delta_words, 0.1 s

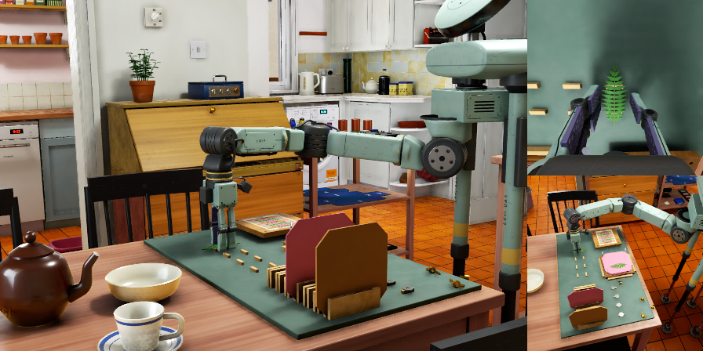R -112 413 1523, -1 100 0, -52 0 85, 46. Base. Camera 1199, 0 16 99, 100 2 0

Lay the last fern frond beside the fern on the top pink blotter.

R right 0 close 5 B500500500
